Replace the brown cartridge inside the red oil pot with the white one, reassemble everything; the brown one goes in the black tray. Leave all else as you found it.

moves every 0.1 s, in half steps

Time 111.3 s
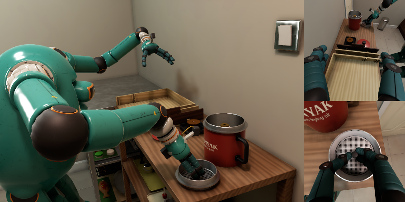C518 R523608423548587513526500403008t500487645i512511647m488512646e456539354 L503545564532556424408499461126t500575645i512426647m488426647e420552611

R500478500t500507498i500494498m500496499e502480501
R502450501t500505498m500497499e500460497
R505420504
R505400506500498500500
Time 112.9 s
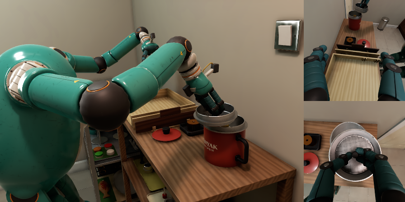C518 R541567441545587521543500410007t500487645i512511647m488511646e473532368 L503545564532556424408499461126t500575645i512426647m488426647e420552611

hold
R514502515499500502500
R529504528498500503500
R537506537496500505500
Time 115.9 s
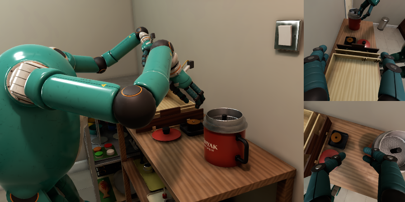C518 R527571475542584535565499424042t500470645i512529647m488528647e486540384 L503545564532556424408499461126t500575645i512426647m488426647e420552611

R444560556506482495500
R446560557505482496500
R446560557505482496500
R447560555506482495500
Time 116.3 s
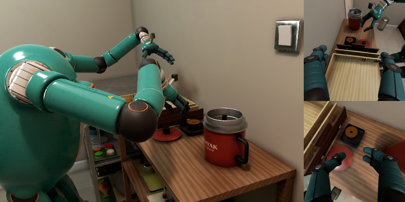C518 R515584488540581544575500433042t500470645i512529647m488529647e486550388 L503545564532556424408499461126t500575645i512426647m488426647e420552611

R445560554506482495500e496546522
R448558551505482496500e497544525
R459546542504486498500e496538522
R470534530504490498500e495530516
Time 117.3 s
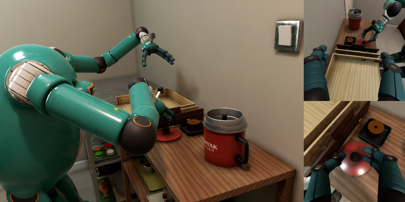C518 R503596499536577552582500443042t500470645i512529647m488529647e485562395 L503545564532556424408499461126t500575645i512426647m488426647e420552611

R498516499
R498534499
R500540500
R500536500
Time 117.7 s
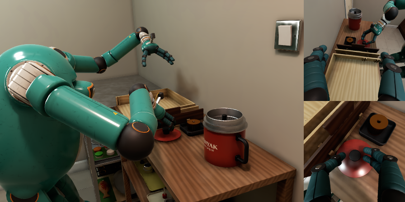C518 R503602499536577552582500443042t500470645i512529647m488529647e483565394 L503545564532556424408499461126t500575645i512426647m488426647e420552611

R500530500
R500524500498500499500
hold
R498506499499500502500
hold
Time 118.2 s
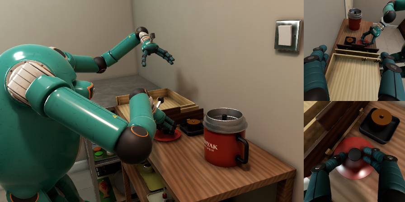C518 R503606499536577552582500443042t500470645i512529647m488529646e482568394 L503545564532556424408499461126t500575645i512426647m488426647e420552611

hold
Rt500504501i500495500m500497501
Rt500504500m500496500
Rt500505500i500494499
Rt500506500i500494500m500495500
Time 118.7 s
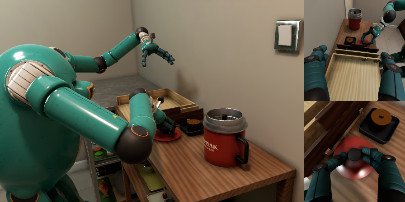C518 R503606499536577552582499443036t500474646i512525647m488528646e482568394 L503545564532556424408499461126t500575645i512426647m488426647e420552611

R497506500i500495500
Rt500505500i500495500
Rt500500499i500495500m500495500
Ri500499500
hold
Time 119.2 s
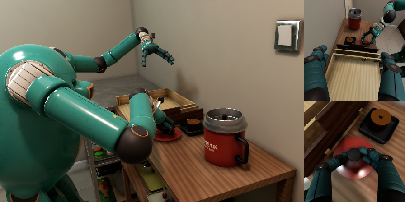C518 R503606499537577552582499443030t500476645i512520647m488527647e482568394 L503545564532556424408499461126t500575645i512426647m488426647e420552611

Rt500504499i500497499m500498499
Rt500511497i500492497m500493498
Rt500516495i500488496m500488497
Rt500516495i500486496m500486497
Rt500515495i500486495m500490498
Rt500515495i500484495m500494499
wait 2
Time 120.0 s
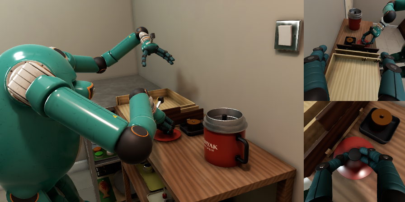C518 R503606499536577552582500443024t500480645i512520647m488521645e482568394 L503545564532556424408499461126t500575645i512426647m488426647e420552611

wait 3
R498502499
R498484499
R502460497e514472498
R515432486500506500500t500513495m500496499e517454490
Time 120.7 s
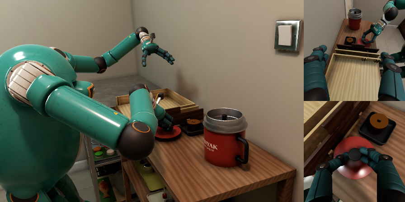C518 R504600498536578551582500443023t500480645i512520647m488521645e483565394 L503545564532556424408499461126t500575645i512426647m488426647e420552611

R528418471500512500500t500509497i500487495m500499500e515448483
R536416462502516501500t500511496i500485495m500497500e509446477
R543422455502518501500t500513495i500484494m500496499
R545420452500518500500t500515495i500483494m500494499
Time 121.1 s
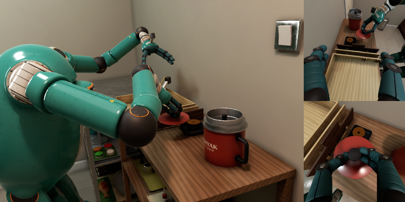C518 R512583490542578547574500433024t500480645i512520647m488521646e485554390 L503545564532556424408499461126t500575645i512426647m488426647e420552611

R545422452500520500500
R544422453500520500500
R545424452500520500500t500514494
R551432448500520500500
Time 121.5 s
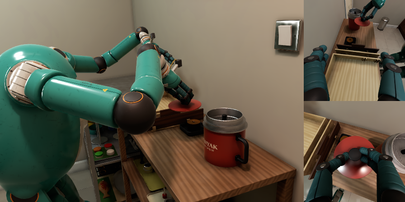C518 R523566479548578540564500423023t500480645i512520647m488521646e485544385 L503545564532556424408499461126t500575645i512426647m488426647e420552611

R557446443500524500500e492460477
R562470436500526500500e489470475
R564488433498528499500
R553502445498522499500
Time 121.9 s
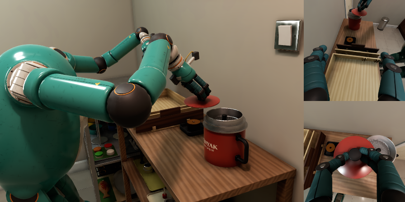C518 R536560465555578530548500412023t500480645i512520647m488521646e483537380 L503545564532556424408499461126t500575645i512426647m488426647e420552611

R537500460501516498500
R518502479
hold
R500500500498502499500
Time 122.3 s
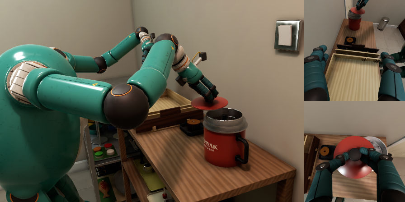C518 R540561461557578527543500410023t500480645i512520647m488521646e482537378 L503545564532556424408499461126t500575645i512426647m488426647e420552611

hold
R499500502500500500500
hold
R500500500
hold
R504500498
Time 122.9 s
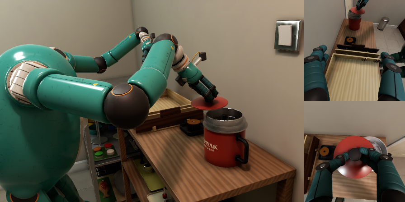C518 R540561461557578527543500410023t500480645i512520647m488521646e482537378 L503545564532556424408499461126t500575645i512426647m488426647e420552611

R515502486499500502500
R528502471496500502500
R536504462496500502500
R538504461496500502500
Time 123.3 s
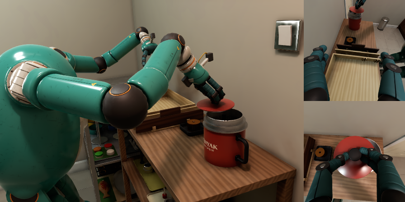C518 R545561456556579525543499410023t500480645i512520647m488521646e481537377 L503545564532556424408499461126t500575645i512426647m488426647e420552611

R531508468t500514495i500482493m500495499
R521514478499500502500
R510518490
R502520497
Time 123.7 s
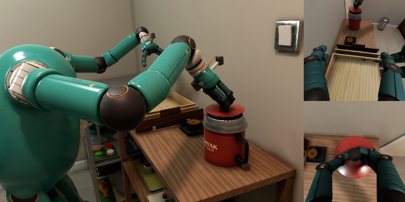C518 R551564451555580524543498410023t500480645i512520647m488521646e480538376 L503545564532556424408499461126t500575645i512426647m488426647e420552611

R500520500
R500518500
R499510502
hold
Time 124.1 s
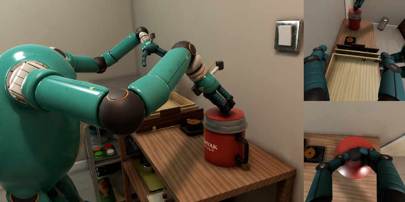C518 R551567451555580524543498410023t500480645i512520647m488521646e480539375 L503545564532556424408499461126t500575645i512426647m488426647e420552611

hold
hold
Rt500507498i500491497m500498500
R501502498t500501500i500499500m500500501
R501500498t500498500i500501500m500502500
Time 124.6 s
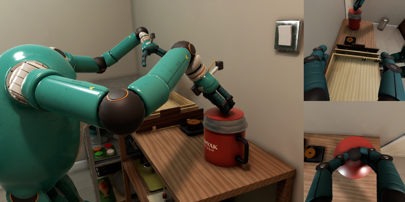C518 R550567451555580524543498410025t500479645i512521647m488521646e480539375 L503545564532556424408499461126t500575645i512426647m488426647e420552611

R498496499t500497500i500503500m500503500
R491480496t500496500i500503500m500504500
R480462490t500492500i500509499m500508500e491472486
R457456481t500484500i500516499m500516500
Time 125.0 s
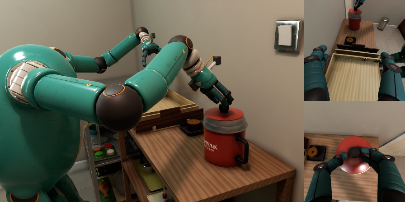C518 R547562450555580524543498410037t500473646i512527647m488527646e479536374 L503545564532556424408499461126t500575645i512426647m488426647e420552611

R439460472501500498500t500483500i500517499m500516500
R424466464i500512500
R415470460503500500500
R411472459504498498500
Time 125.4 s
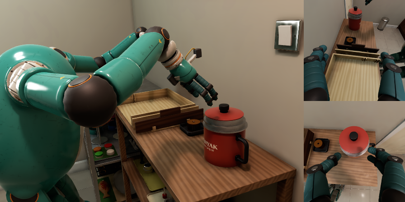C518 R530555442556578526543499410065t500458645i512540647m488541646e468528363 L503545564532556424408499461126t500575645i512426647m488426647e420552611

R415472460
R431478469503500500500
R451484479
R475492489
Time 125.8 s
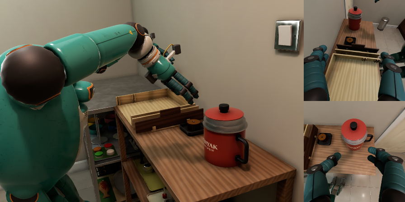C518 R517550435557577527542500409066t500458645i512541647m488541646e450513354 L503545564532556424408499461126t500575645i512426647m488426647e420552611

hold
hold
hold
hold
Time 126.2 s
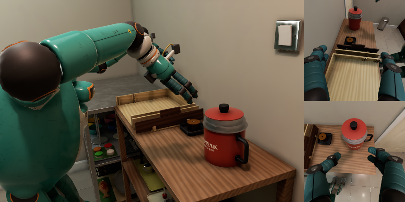C518 R517550435557578527543500410066t500458645i512541647m488541646e449511353 L503545564532556424408499461126t500575645i512426647m488426647e420552611

hold
hold
hold
hold
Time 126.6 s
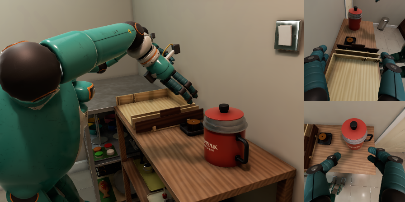C518 R517550435557578527543500410066t500458645i512541647m488541646e449511353 L503545564532556424408499461126t500575645i512426647m488426647e420552611

hold
hold
hold
hold
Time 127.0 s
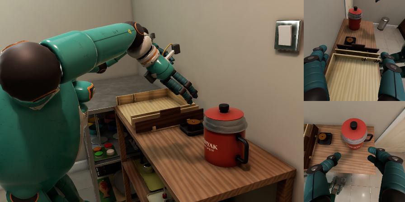C518 R517550435557578527543500410066t500458645i512541647m488541646e449511353 L503545564532556424408499461126t500575645i512426647m488426647e420552611

done
